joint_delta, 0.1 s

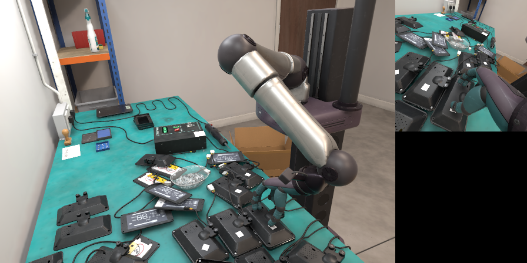R joints -29 72 52 95 105 -96 24, 346 303 48, 34 -2 -94, 6 -100 4, 50, tips 18 16 125, 24 80 125, 7 81 125, -10 40 67, -22 39 59. Torso joints 671. Camera 674 771 554, -29 -86 -41, -94 34 -7

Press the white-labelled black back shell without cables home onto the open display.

R496500498496502500500508t491492500i500501500m498498502r500500500l500500500 T498
